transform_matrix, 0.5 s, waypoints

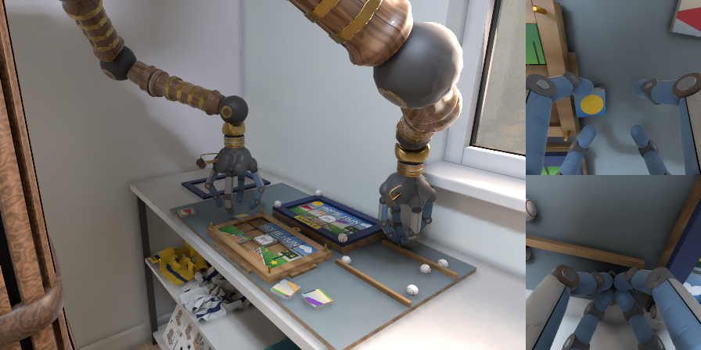R 761 -201 35, 8 3 -100, 52 85 6, 10, tips 0 -15 176, 14 1 175, 0 14 175, -13 0 175. L 499 205 55, 0 0 -100, -70 72 0, 78, tips 0 49 179, 49 0 178, 0 -49 178, -49 0 178. Base. Camera -50 -713 488, 55 78 -31, 82 -58 0
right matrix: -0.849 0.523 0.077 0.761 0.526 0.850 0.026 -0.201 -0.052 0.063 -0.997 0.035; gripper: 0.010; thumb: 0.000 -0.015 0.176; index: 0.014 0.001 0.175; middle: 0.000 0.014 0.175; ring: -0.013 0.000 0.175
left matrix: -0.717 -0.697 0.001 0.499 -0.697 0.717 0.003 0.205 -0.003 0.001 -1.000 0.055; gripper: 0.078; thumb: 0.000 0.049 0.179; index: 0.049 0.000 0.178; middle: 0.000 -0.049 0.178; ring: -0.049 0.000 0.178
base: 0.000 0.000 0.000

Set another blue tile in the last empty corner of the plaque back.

right matrix: -0.849 0.525 0.064 0.762 0.527 0.850 0.025 -0.201 -0.041 0.055 -0.998 0.035; gripper: 0.015; thumb: 0.000 -0.019 0.178; index: 0.016 0.000 0.177; middle: 0.000 0.018 0.177; ring: -0.017 0.000 0.177
left matrix: -0.718 -0.696 0.002 0.499 -0.696 0.718 0.003 0.204 -0.003 0.001 -1.000 0.055
